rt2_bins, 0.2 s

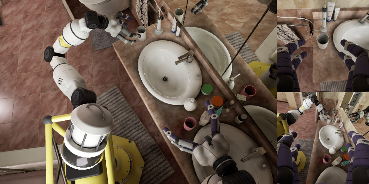R 578 54 1198, -25 87 -44, 93 34 14, 202, tips 29 -117 235, 29 116 235, -29 116 235, -29 -116 235. L 406 847 929, 70 16 -70, 23 -97 0, 141, tips 29 84 235, 29 -83 235, -29 -83 235, -29 84 235. Camera 367 -153 2204, 0 37 -93, 98 -18 -7

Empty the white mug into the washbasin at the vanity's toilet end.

0 128 128 128 128 128 128 0 128 128 128 128 128 128 128 128 128 128 128 128 131 128 125 128 128 128 92 128 121 128 128 131 128 128 131 128 128 124 128
